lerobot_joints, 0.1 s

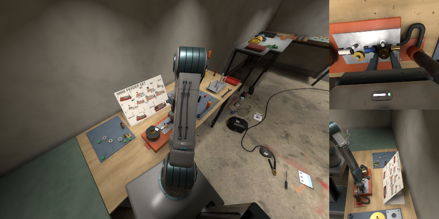R joints 39 33 4 124 -5 23 -43, 392 -239 74, 0 0 -100, 19 -98 0, 34. Torso joints 594. Base. Camera -9 107 765, 57 -36 -73, -54 -84 0
{"j1.pos": 39.3, "j2.pos": 32.6, "j3.pos": 4.0, "j4.pos": 124.3, "j5.pos": -4.9, "j6.pos": 23.1, "j7.pos": -42.6, "grip.pos": 31, "t1.pos": 594.2, "forward.pos": 0.0, "left.pos": 0.0, "turn_left.pos": 0.0}

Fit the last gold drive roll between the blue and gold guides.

{"j1.pos": 39.4, "j2.pos": 31.9, "j3.pos": 4.2, "j4.pos": 124.4, "j5.pos": -4.9, "j6.pos": 23.8, "j7.pos": -42.6, "grip.pos": 34, "t1.pos": 594.2, "forward.pos": 0.0, "left.pos": 0.0, "turn_left.pos": 0.0}
